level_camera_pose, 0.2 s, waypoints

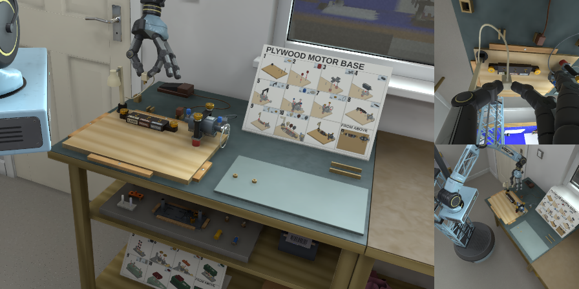R -197 452 1304, -4 91 -40, 95 -9 -30, 13, tips 0 -18 175, 30 101 174, 0 18 178, -30 99 175. Base. Camera 615, 4 48 88, 100 -8 0
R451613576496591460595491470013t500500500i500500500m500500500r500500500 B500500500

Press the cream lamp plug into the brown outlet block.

R449612564492591459593491464000t500528485i500499500m500458475r500497502
